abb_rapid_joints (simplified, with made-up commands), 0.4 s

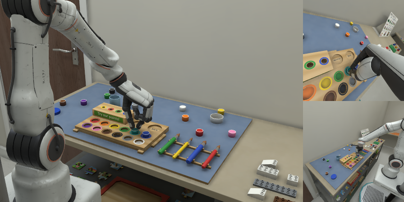R joints -4 2 129 -56 49 80, 521 -56 66, -5 8 -100, 52 -85 -10, 0, tips 22 54 177, 23 78 178, 9 62 105, -14 57 93, -30 55 84. Torso joints 493. Base. Camera -509 -580 677, 84 37 -41, 41 -91 1
MoveAbsJ [-3.6,1.6,128.9,-56.2,49.1,80.2], v10, fine, tool0;
g_MoveTo 0.0;
Set_thumb [21.6,53.5,176.7];
Set_index [23.1,78.1,178.1];
Set_middle [9.0,61.6,105.0];
Set_ring [-13.9,57.2,93.5];
Set_little [-30.3,55.1,84.3];
Set_torso [493.3];
Set_base [0.0,0.0,0.0];

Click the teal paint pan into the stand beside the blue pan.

MoveAbsJ [-3.6,3.4,129.6,-57.6,46.9,83.5], v30, fine, tool0;
Set_thumb [21.6,54.3,177.1];
Set_index [23.1,78.5,178.6];
Set_middle [9.0,61.6,105.1];
Set_ring [-13.9,57.1,93.5];
Set_little [-30.0,55.2,84.4];
Set_base [0.1,0.0,0.0];
